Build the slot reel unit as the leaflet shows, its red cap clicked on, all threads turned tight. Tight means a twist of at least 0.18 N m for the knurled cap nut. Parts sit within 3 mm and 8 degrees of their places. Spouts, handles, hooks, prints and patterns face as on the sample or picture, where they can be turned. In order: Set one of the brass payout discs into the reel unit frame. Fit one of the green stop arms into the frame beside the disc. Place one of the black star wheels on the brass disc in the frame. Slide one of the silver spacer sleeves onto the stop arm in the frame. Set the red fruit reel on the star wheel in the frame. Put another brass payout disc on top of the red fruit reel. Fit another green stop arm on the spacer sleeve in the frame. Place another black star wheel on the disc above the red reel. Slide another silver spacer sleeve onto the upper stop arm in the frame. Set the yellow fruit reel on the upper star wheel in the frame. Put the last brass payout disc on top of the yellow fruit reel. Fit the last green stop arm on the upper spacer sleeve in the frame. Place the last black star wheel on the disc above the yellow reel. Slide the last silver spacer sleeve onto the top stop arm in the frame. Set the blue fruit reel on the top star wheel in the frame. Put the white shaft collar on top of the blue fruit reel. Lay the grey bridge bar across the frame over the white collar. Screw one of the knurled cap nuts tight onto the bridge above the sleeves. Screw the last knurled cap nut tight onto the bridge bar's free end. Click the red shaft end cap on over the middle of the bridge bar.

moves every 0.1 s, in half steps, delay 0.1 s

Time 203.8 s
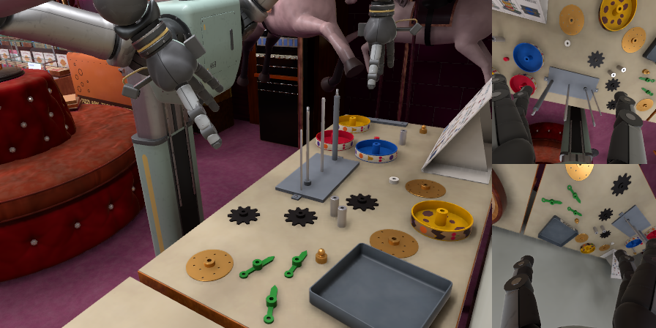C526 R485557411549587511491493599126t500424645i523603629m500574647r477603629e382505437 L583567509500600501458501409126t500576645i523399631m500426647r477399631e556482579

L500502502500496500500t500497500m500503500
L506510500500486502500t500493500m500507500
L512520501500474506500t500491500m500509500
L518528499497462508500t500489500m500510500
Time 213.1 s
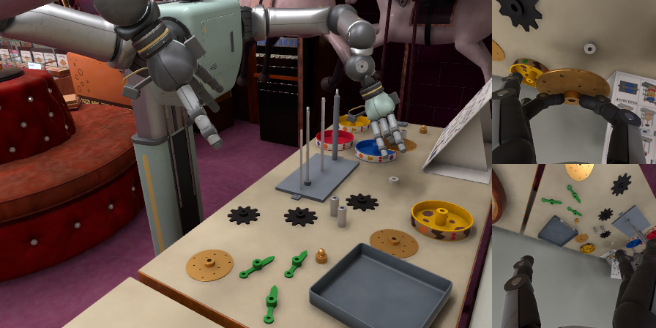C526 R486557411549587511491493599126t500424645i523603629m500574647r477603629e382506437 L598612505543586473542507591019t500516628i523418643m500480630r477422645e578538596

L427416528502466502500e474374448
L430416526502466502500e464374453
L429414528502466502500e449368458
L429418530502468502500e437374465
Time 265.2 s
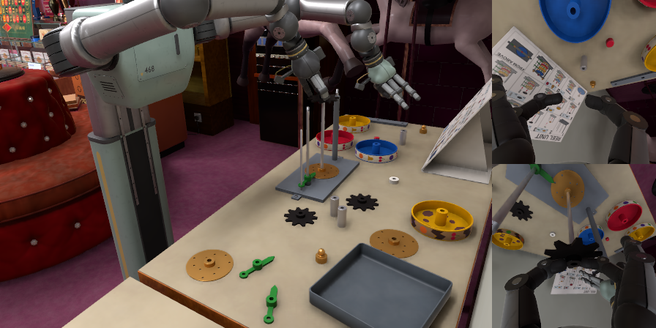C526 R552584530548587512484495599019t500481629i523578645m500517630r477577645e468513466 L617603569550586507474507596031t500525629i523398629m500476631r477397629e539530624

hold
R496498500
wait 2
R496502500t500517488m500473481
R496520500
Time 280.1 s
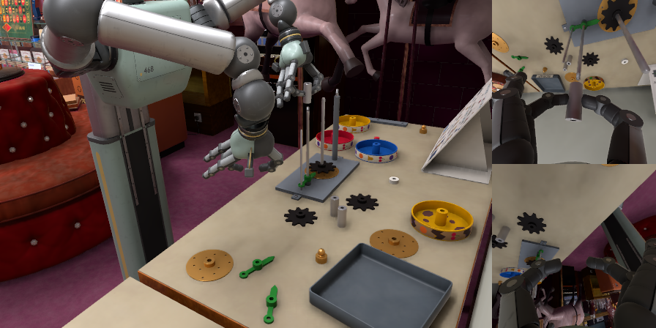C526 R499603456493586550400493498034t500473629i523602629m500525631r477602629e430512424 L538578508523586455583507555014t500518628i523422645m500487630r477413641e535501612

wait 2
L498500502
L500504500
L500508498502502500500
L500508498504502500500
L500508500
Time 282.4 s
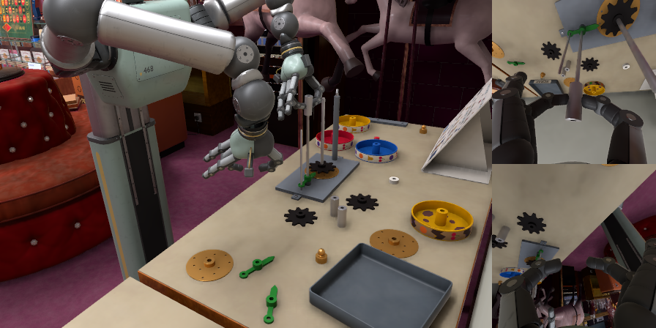C526 R499603456493586550400493498034t500473629i523602629m500525631r477602629e430512424 L538588507522587457584506555014t500518628i523422645m500486630r477413641e537505609

L502596500
L500598500500498500500
L500596500
L502596500
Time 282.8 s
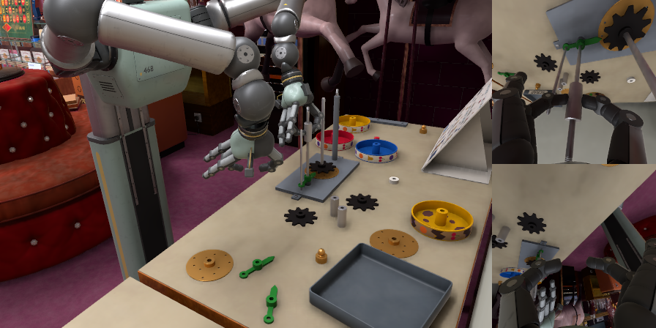C526 R499603456493586550400493498034t500473629i523602629m500525631r477602629e430512424 L538608507522587457583506555014t500518628i523422645m500486630r477413641e541516605

L502588500
L502578500
L502556500
L502534500
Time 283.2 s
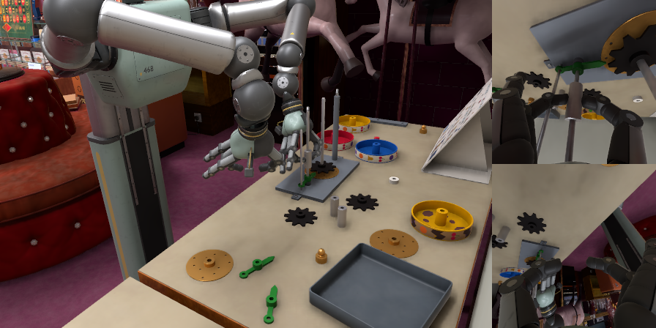C526 R499603456493586550400493498034t500473629i523602629m500525631r477602629e430512424 L538629507523587457583506555014t500518628i523422645m500486630r477413641e544529602

L502518500500500498500
L502510498
hold
hold
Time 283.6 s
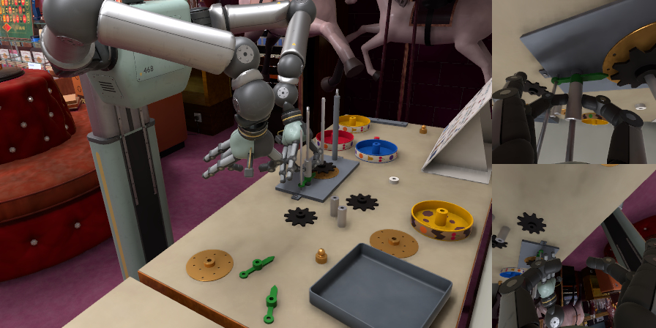C526 R499603456493586550400493498034t500473629i523602629m500525631r477602629e430512423 L538634507523587457583505555014t500518628i523422645m500486630r477413641e544533601

L502502500
hold
Lt500489494m500519489
Lt500497499m500506498
L502500500t500501500m500501500
Lm500499500
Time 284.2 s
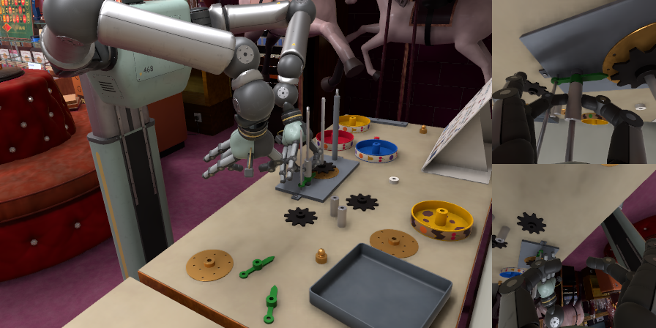C526 R499603456493586550400493498034t500473629i523602629m500525631r477602629e430512424 L538634507523587457583505555014t500518628i523422645m500486630r477413641e544533601

Lt500502500
hold
L498494500t500504500m500498500
L498478500t500509502i500490495m500492500r500494496
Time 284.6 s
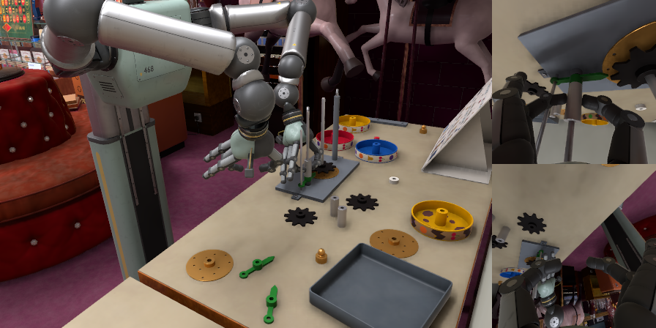C526 R499603456493586550400492498034t500473629i523602629m500525631r477602629e430512424 L539634507523587457583505555018t500520628i523422645m500484631r477413641e544533601

L498460500t500508501i500486492m500489499r500492494
L498438502t500505501i500485491m500493500
L498420502t500501500i500488492m500497500r500496497e493450509
L498396500i500489491r500489491e489436511
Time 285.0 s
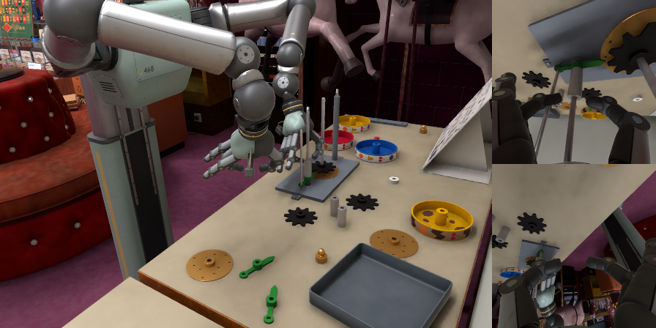C526 R499603456493586550400492498034t500473629i523602629m500525631r477602629e430512423 L539624507523587457583505555034t500527629i523408637m500475630r477409639e544529603

L498380500i500492493e485430513
L498374500r500492493e483432517
L498374500e481438516
L498388500i500494494r500496496e481446512
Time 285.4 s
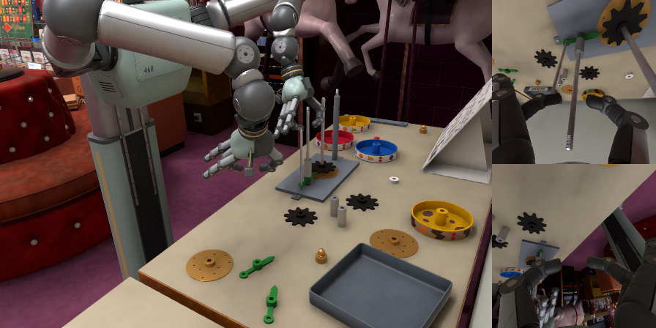C526 R499603456493586550400492498034t500473629i523602629m500525631r477602629e430512423 L539598507523587457583505555034t500526629i523402633m500475631r477401632e541514606

L496408502r500496496e483456511
L496428506500500502500r500496496e485468513
L493452517i500496496
L486476543
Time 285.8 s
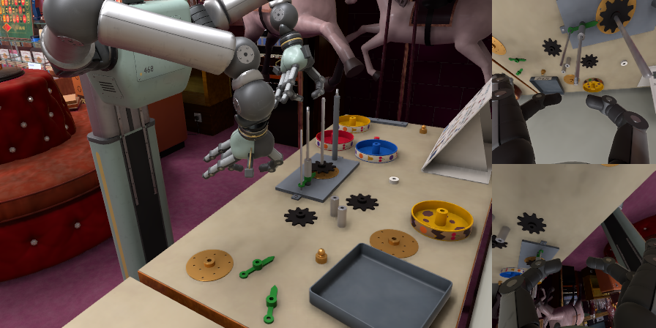C526 R499603456493586550400492498034t500473629i523602629m500525631r477602629e430512424 L538580508523587457583506555034t500526629i523401632m500475631r477402633e536504610

L482496567
L486514591498500502500r500496496
L499528608
L519544614i500496496
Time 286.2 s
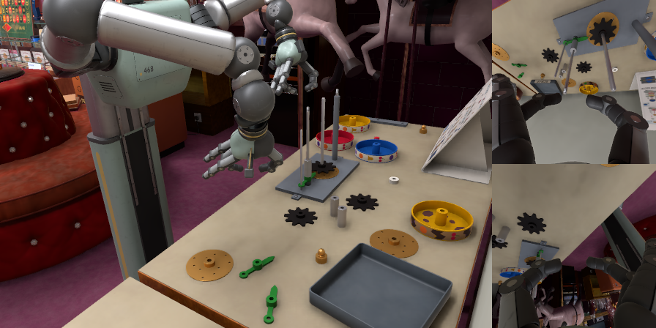C526 R499603456493586550400493498034t500473629i523602629m500525631r477602629e430512423 L536580524522587456583507555034t500526629i523402633m500475631r477402633e533508625

L537556609500500502500
L547566608r500496496
L550566602498500502500
L550564602i500496496
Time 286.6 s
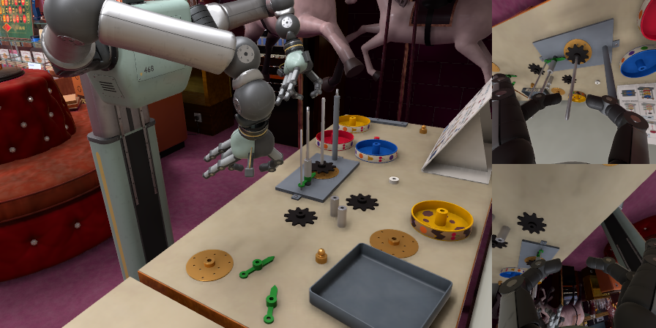C526 R499603456493586550400492498034t500473629i523602629m500525631r477602629e430512424 L544593548520587455583509555034t500526629i523402633m500475631r477402633e523527651

L550564604500500500500
L550566604500500500500r500496496e430558548
L552566603500500502500e441548537
L552564601i500496496e450534528
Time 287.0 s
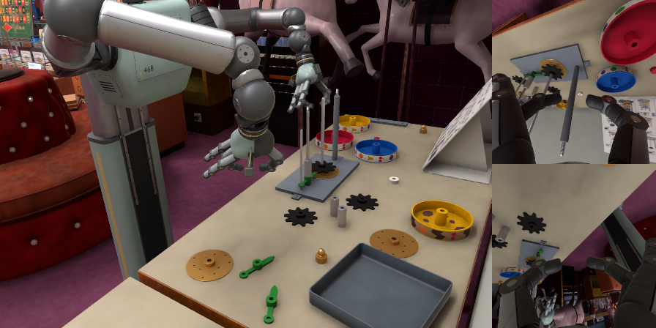C526 R499603456493586550400493498034t500473629i523602629m500525631r477602629e430512424 L556608571519587454583511555034t500526629i523402633m500475631r477402634e505543667

L548562596500500500500e462520519
L541558586r500496496e477514510
L530552569500500500500e488508505
L517546540i500496496
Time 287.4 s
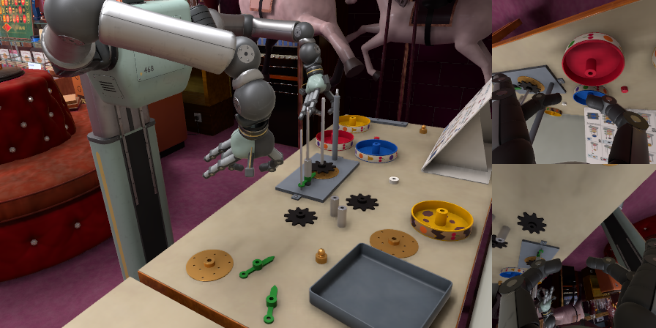C526 R499603456493586550400492498034t500473629i523602629m500525631r477602629e430512424 L566622591518586453583512554034t500526629i523402634m500475631r477403634e496549672

L508542519
L501532506r500496497e510486497
L498520502e510488497
Li500496496e504496498
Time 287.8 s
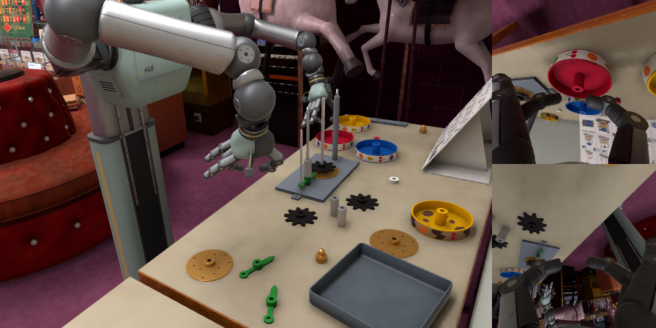C526 R499603456493586550400492498034t500473629i523602629m500525631r477602629e430512424 L568630595518586453583513554034t500526629i523403634m500475631r477402633e496548672

Lr500496496
hold
Lr500496497
L498498498i500496497
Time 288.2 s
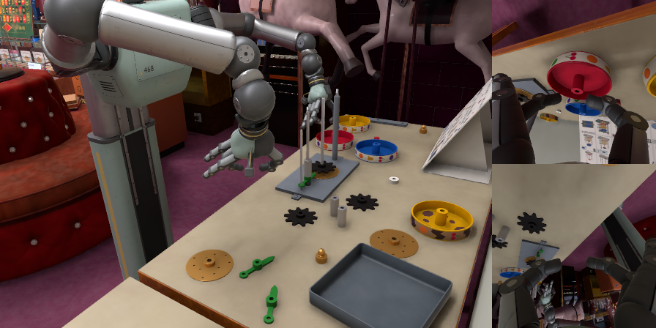C526 R499603456493586550400492498034t500473629i523602629m500525631r477602629e430512424 L568631596518586453583512554034t500526629i523403634m500475631r477401632e496548672

hold
L500500496t500503500m500498500r500499499
L505510484t500504500i500496496m500497500e523482490
L512520473m500497500e538476481
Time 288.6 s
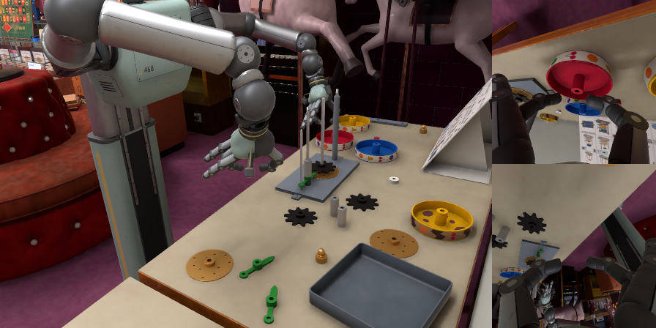C526 R499603456493586550400492498034t500473629i523602629m500525631r477602629e430512424 L569632595518586453583512554035t500527629i523401632m500474631r477397629e497547672

L517530465498500498500i500496497e552474474
L519536467i500498498
L508534481i500496496
L503522492i500498498
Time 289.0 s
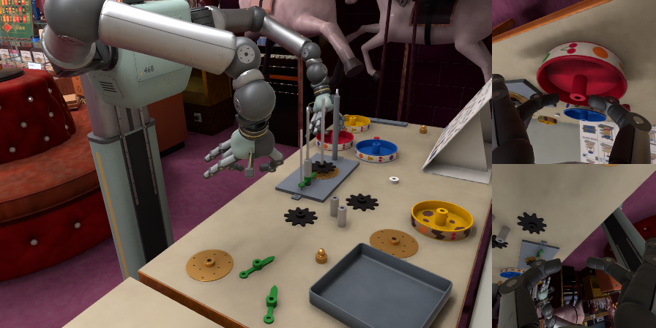C526 R499604456493586550400492498034t500473629i523602629m500525631r477602629e430512424 L572639588518586452583512554040t500530629i523399631m500472631r477398629e506542667

L496512500
hold
hold
hold
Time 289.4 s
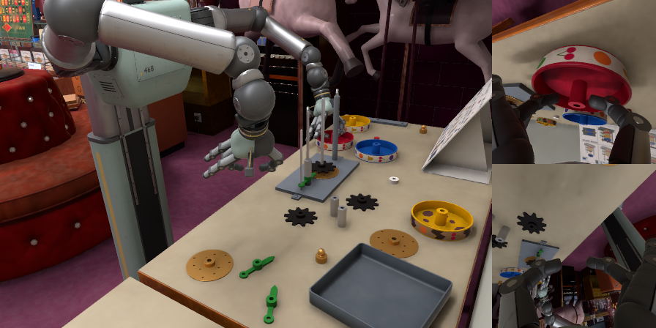C526 R499603456493586550400493498034t500473629i523602629m500525631r477602629e430512424 L572642588519586452583512554041t500530629i523397629m500472631r477398629e508542665

hold
L498496500t500497500m500502500
L496494502t500494500m500505500
hold
Lm500505500
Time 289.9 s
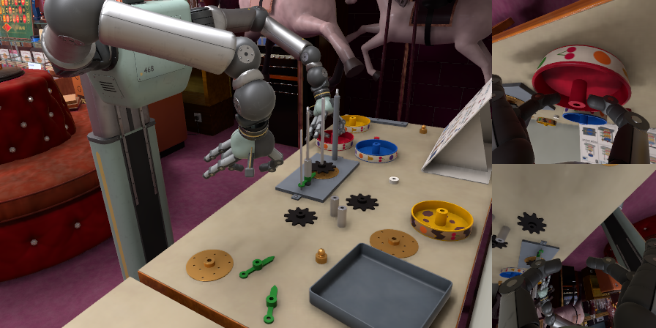C526 R499603456493586550400492498034t500473629i523602629m500525631r477602629e430512424 L572641588519586452583512554035t500527629i523397629m500474631r477398629e508542665

Lt500497500m500505500
Lm500505500
Lt500497500m500505500
L498498500t500497500m500505500
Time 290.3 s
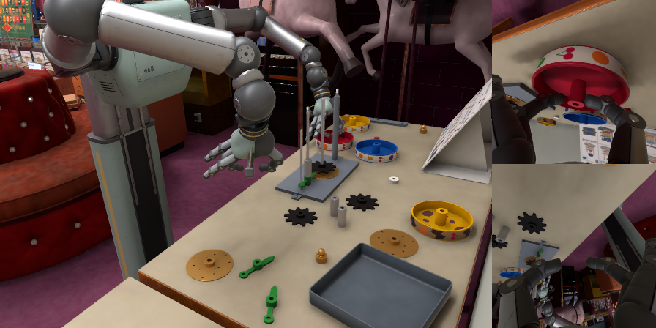C526 R499603456493586550400492498034t500473629i523602629m500525631r477602629e430512424 L572641588519586452583512554026t500524629i523397629m500480631r477398629e507542666

Lt500496500m500505500
Lt500496500m500505500
Lt500501500m500501500
Lt500496497i500503502m500508495r500502502
Lt500490493i500506505m500517489r500506505
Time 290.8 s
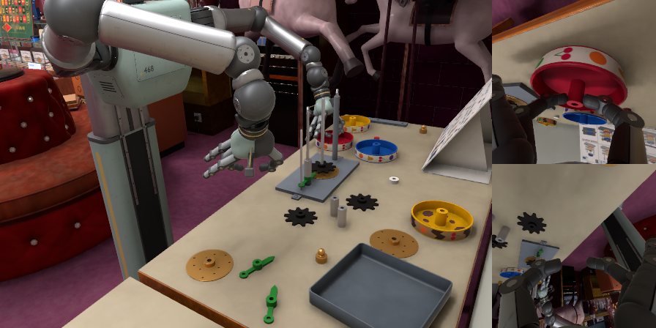C526 R499603456493586550400492498034t500473629i523602629m500525631r477602629e430512424 L572641588519586452583512554020t500522630i523397629m500484631r477398629e508542666

Lt500484490i500506505m500524483
Li500506505r500506505
L498496500t500483491i500506505m500524485r500506505
L498484500t500487493i500507505m500520489r500506505
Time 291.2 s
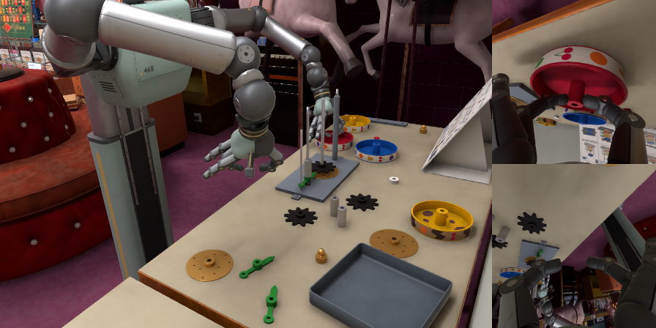C526 R499603456493586550400492498034t500473629i523602629m500525631r477602629e430512424 L572641588519586452583512554018t500521629i523404634m500485630r477404635e508542666

L496470500t500485492i500507504m500522487r500507505
L494450496t500486492i500507504m500519489
L491432493500498500500t500488493i500507504m500516491
L481414484t500486492i500507504m500519489r500503502
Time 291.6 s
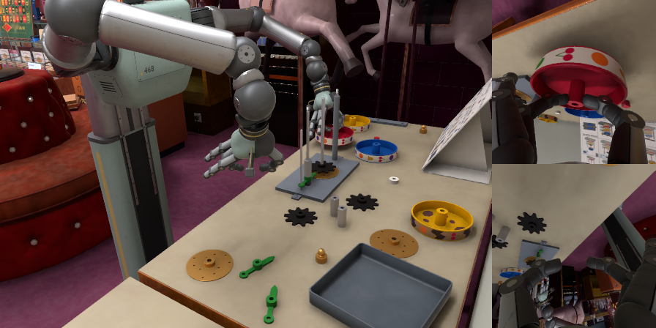C526 R499603456493586550400492498034t500473629i523602629m500525631r477602629e430512424 L572634587519586452583512554018t500521630i523412640m500486630r477411640e505542667

L472402478500498500500t500485491i500507504m500521486
L470398473500496500500t500483489i500507503m500524483
L468394471500496502500t500481488m500526481
L468396471500496502500t500481487m500527480
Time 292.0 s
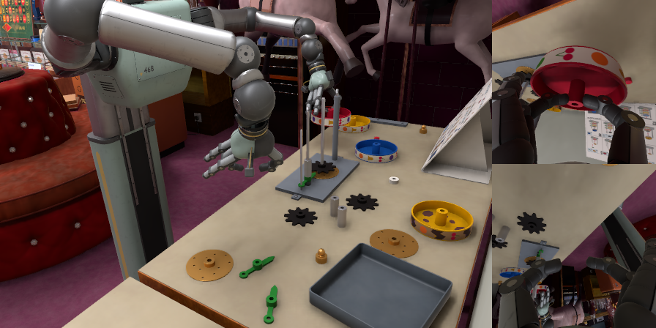C526 R499603456493586550400492498034t500473629i523602629m500525631r477602629e430512424 L567613583520586453582512557018t500521630i523421644m500486630r477413641e500542670

L468396471500496500500i500501501r500499499
L466394471500496500500
L466396469m500527481r500500499
L467398463500496502500r500503501
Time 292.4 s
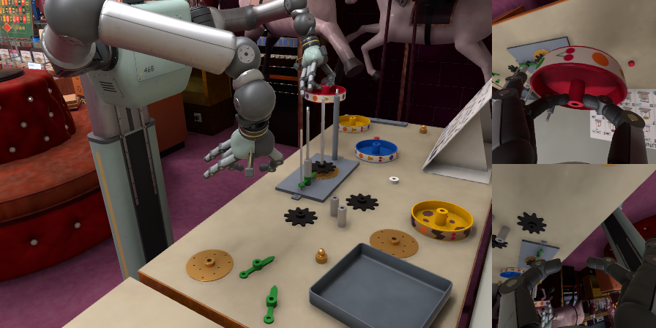C526 R499603456493586550400492498034t500473629i523602629m500525631r477602629e430512424 L560591577522586453580512559017t500521630i523422645m500486630r477413641e501541670

L468402453r500505502
L471420435500496500500r500506503
L477438416500496500500r500507503
L482458400500496500500
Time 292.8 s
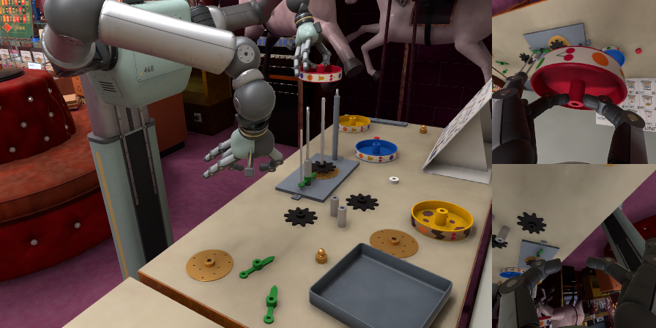C526 R499603456493586550400492498034t500473629i523602629m500525631r477602629e430512424 L554572565523586454577512562017t500521630i523422645m500486631r477418643e510535664

L487480395500496500500e569448421
L489492393500496500500e563448415
L490494397e553450416
L489500411500498500500e540454423
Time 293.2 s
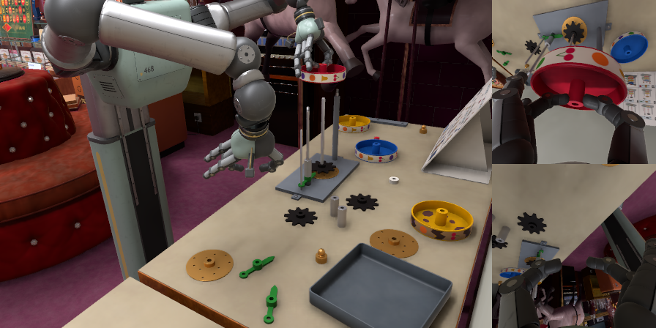C526 R499603456493586550400492498034t500473629i523602629m500525631r477602629e430512424 L552568542524586456575512565017t500521630i523422645m500486631r477422645e526524647

L492500427498498500500e530464434
L494504453498498500500
L494512475
L497510494
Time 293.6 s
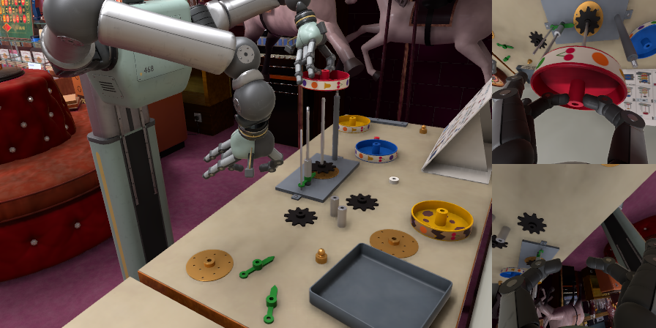C526 R499603456493586550400492498034t500473629i523602629m500525631r477602629e430512424 L551570528525586456574512566017t500521630i523422645m500486631r477422645e533516633

L498502500
hold
hold
L498508502
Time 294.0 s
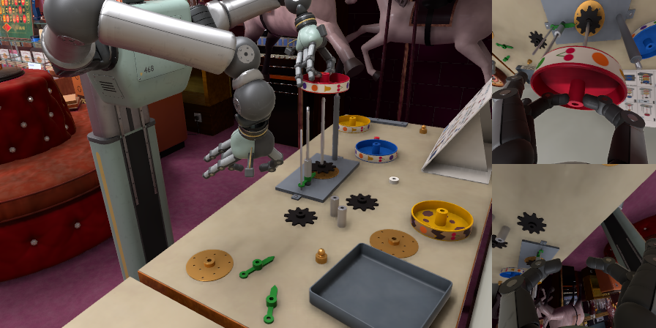C526 R499603456493586550400492498034t500473629i523602629m500525631r477602629e430512423 L552571527525586456574512566017t500521630i523422645m500486631r477422645e533517632

L498518502
L498522504
L500520504
L500512502
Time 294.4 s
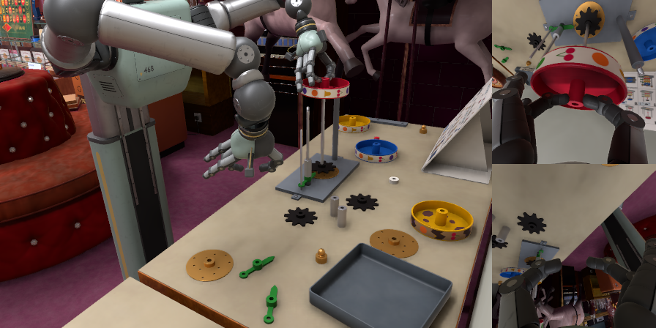C526 R499603456493586550400492498034t500473629i523602629m500525631r477602629e430512424 L552575528525586456574512566017t500521630i523422645m500486631r477422645e533518633

hold
hold
hold
L496496502
hold
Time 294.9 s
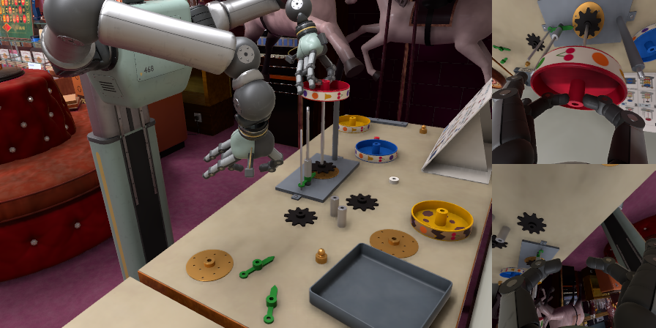C526 R499603456493586550400492498034t500473629i523602629m500525631r477602629e430512423 L552576528525586456574512566017t500521630i523422645m500486631r477422645e533519633

hold
hold
L496498500500500498500
L494502501500500496500
L492506501500500496500
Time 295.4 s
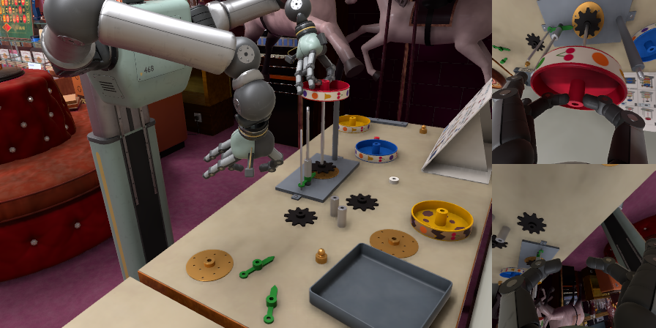C526 R499603456493586550400492498034t500473629i523602629m500525631r477602629e430512423 L552577528526586456575512566017t500521630i523422645m500486631r477422645e533519633

L492508501
L494508501500500498500
L498508502
L498506500
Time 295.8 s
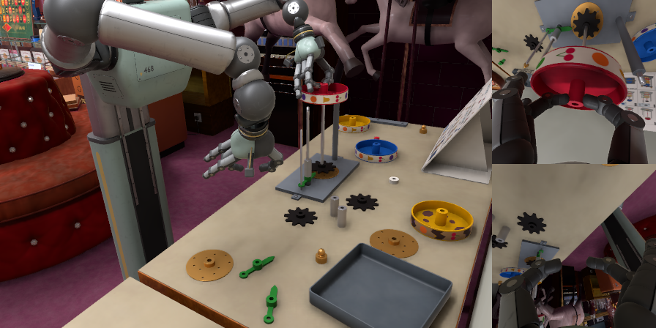C526 R499603456493586550400492498034t500473629i523602629m500525631r477602629e430512423 L551579528527585456575510566017t500521630i523422645m500486631r477422645e534520633

L496506500
L496506500
L498504502
hold
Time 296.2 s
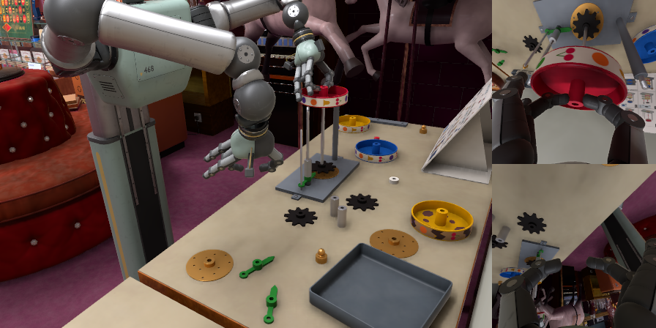C526 R499603456493586550400492498034t500473629i523602629m500525631r477602629e430512424 L551581528527585456575510566017t500521630i523422645m500486631r477422645e534521633

hold
hold
L498496500500506500500
L498498500500514500500
L498500502500520500500
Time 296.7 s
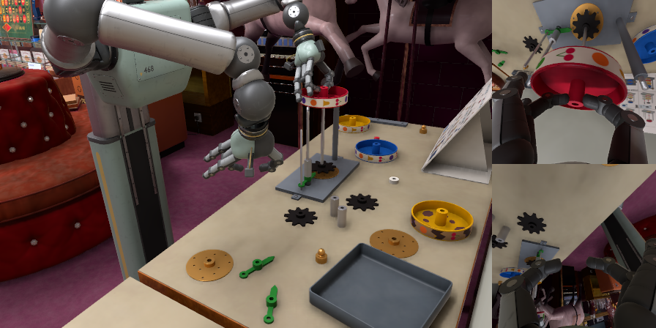C526 R499603456493586550400492498034t500473629i523602629m500525631r477602629e430512423 L551581528526585455576510564017t500521630i523422645m500486631r477422645e534521634

L498504504500526500500
L498530504500522500500
L500564502500512498500
L500588500500508498500
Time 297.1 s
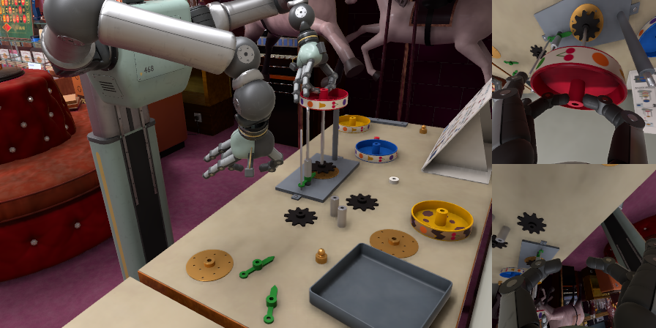C526 R499603456493586550400492498034t500473629i523602629m500525631r477602629e430512423 L551584528518586452585510551017t500521630i523422645m500486631r477422645e532525637

L498600500500506500500
L500604502498506500500
L500604502498506500500
L500604502500506498500
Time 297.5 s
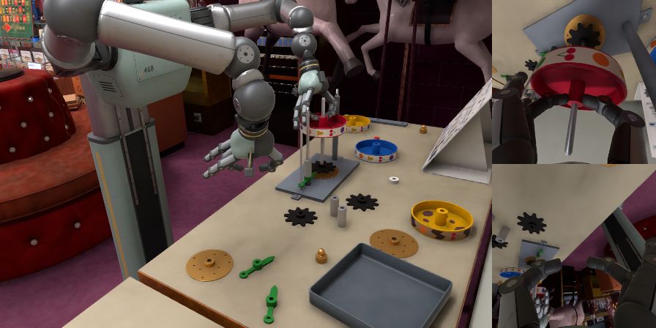C526 R499603456493586550400492498034t500473629i523602629m500525631r477602629e430512424 L551606528516586451588510546017t500521630i523422645m500486631r477422645e533533638

L500600502500506498500
L500580502500504500500
L500552502500502500500
L500530502
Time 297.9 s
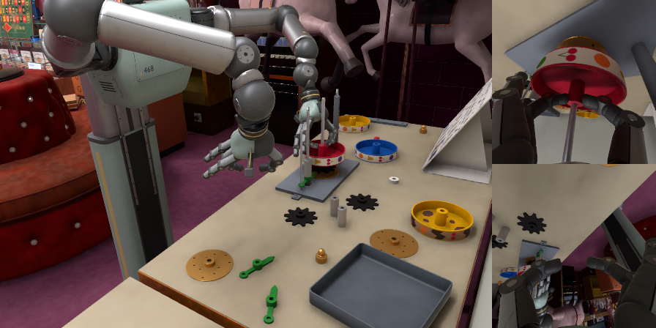C526 R499603456493586550400492498034t500473629i523602629m500525631r477602629e430512424 L551627528514586450590510542017t500520629i523422645m500486631r477422645e534542636

L500514502
L500504502
L500504502
hold
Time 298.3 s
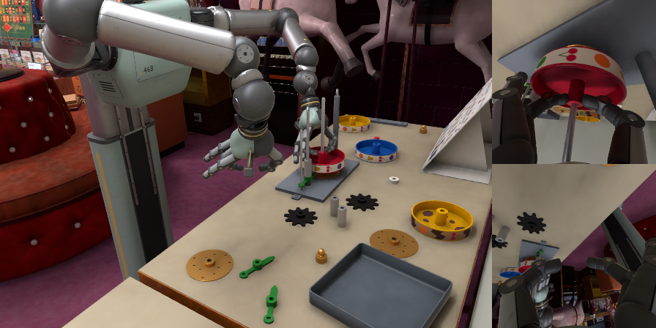C526 R499603456493586550400493498034t500473629i523602629m500525631r477602629e430512423 L551632529514585450590510542017t500520629i523422645m500485631r477422645e534543636

hold
L500498500500500500500
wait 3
L498498500
hold
hold
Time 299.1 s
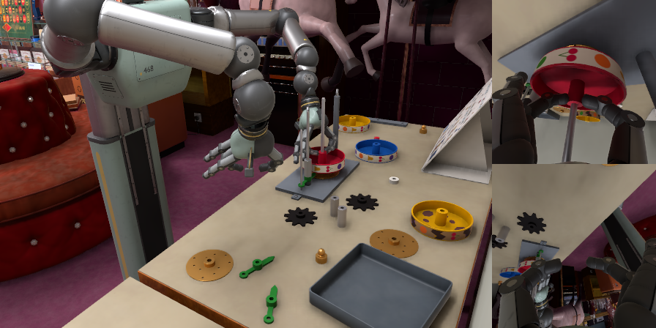C526 R499603456493586550400492498034t500473629i523602629m500525631r477602629e430512424 L551632528514585449590510542017t500520629i523422645m500485631r477422645e534543636

hold
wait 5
R493504491500490500500 Lt500490495m500515492
R485510483500478500500 Lt500500499m500501500
R478518474500466500500e540502523 Lt500501500m500499500
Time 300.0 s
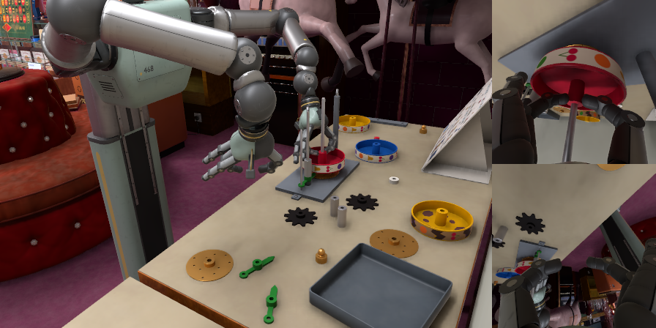C526 R498604454490586549401492493034t500473629i523602629m500525631r477602629e431512424 L551631528514585449590510542017t500520629i523422645m500486631r477422645e534543636

R473526464500454500500e554510531 Lt500501500
R466534455500440500500e569516542 L498498500t500501500m500499500
R460540449500430500500e576514552 L498496500t500502500i500498499m500499500r500498499
R458540446500426500500e571510558 L500488502t500505500i500497499m500495500r500497499
